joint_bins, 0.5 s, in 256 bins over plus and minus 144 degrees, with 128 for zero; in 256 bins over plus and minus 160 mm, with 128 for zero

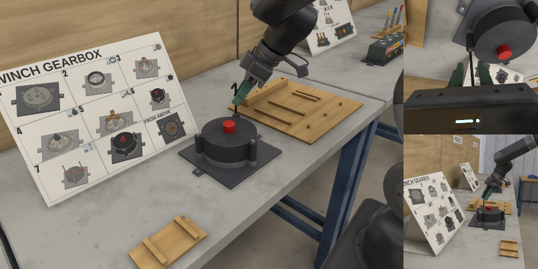R joints 16 20 100 34 42 -68, 504 -96 117, 46 26 -85, -50 87 0, 29. Torso joints 470. Camera 85 465 464, 59 -59 -55, -73 -68 -6

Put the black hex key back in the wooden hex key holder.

127 127 131 130 122 132 66 128
